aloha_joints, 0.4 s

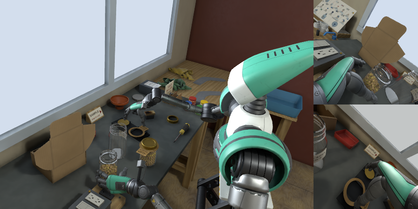R joints 25 41 -17 106 26 -80 35, 537 -299 97, 2 0 -100, 98 -20 2, 96, tips 15 -13 123, 24 106 124, 6 106 125, -10 40 66, -22 39 60. L joints 3 37 -28 115 -2 -27 113, 509 94 89, 47 -80 -37, -86 -51 1, 96, tips 15 12 123, 21 -106 124, 4 -106 125, -13 -107 122, -28 -104 102. Torso joints 317. Base. Camera 232 819 862, 15 -86 -49, -97 -23 11
[0.053, 0.643, -0.486, 2.007, -0.042, -0.475, 1.974, 1.00, 0.015, 0.012, 0.123, 0.021, -0.106, 0.124, 0.004, -0.106, 0.125, -0.013, -0.107, 0.122, -0.028, -0.104, 0.102, 0.436, 0.718, -0.301, 1.855, 0.455, -1.397, 0.604, 1.00, 0.015, -0.013, 0.123, 0.024, 0.106, 0.124, 0.006, 0.106, 0.125, -0.010, 0.040, 0.066, -0.022, 0.039, 0.060, 0.317, 0.000, 0.000, 0.000]

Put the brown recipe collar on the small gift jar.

[0.052, 0.643, -0.486, 2.007, -0.042, -0.475, 1.973, 1.00, 0.015, 0.012, 0.123, 0.021, -0.106, 0.124, 0.004, -0.106, 0.125, -0.013, -0.107, 0.122, -0.028, -0.104, 0.102, 0.402, 0.722, -0.297, 1.856, 0.444, -1.367, 0.610, 1.00, 0.015, -0.012, 0.122, 0.024, 0.105, 0.124, 0.006, 0.106, 0.125, -0.010, 0.040, 0.065, -0.022, 0.039, 0.060, 0.317, 0.000, 0.000, 0.000]
